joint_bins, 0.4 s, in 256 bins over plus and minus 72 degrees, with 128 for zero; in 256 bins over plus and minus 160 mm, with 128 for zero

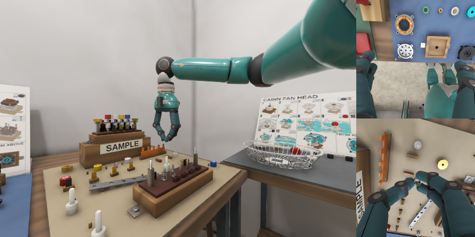R joints 88 86 -51 99 -85 95 18, 510 -368 86, 1 0 -100, -96 -29 -1, 1, tips 0 -10 146, 12 9 147, -12 9 147. L joints 142 90 -84 108 -60 106 -39, 423 285 272, 0 0 -100, 0 -100 0, 126, tips 0 75 145, 12 -74 147, -12 -74 147. Torso joints 390. Base. Head -46 1. Camera 159 -65 159, 70 -72 -2, -72 -70 0

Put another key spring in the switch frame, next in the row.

123 140 133 166 136 122 167 0 128 128 128 128 128 128 128 128 128 128 128 128 128 128 128 128 255 128 128 128 128 128 128 128 128 128 128 128 128 128 128 128
